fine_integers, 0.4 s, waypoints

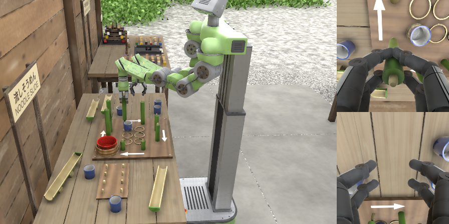R 440 -451 131, 0 0 -100, -100 0 0, 51, tips 19 -33 147, 18 34 146, -18 34 146, -18 -34 147. L 531 -191 191, 0 0 -100, 1 100 0, 0, tips 20 5 145, 18 -5 146, -18 -4 144, -18 5 145. Base. Camera 422 1646 1086, -9 -88 -47, -100 8 3
44029,-45121,13107,-22152,22262,-6,5112,1875,-3336,14659,1842,3376,14621,-1842,3386,14633,-1842,-3389,14652,53110,-19100,19078,-124,-31367,34,0,1966,463,14507,1842,-454,14586,-1842,-421,14436,-1842,546,14478,0,0,0

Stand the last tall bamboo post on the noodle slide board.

44035,-45123,13096,-22160,22270,-19,5149,1874,-3335,14663,1842,3449,14626,-1842,3363,14633,-1842,-3423,14657,53029,-19204,16948,-124,-31365,58,0,1878,-2210,12698,1842,3634,11429,-1842,3196,11771,-1842,-3158,11679,-20,-7,-1
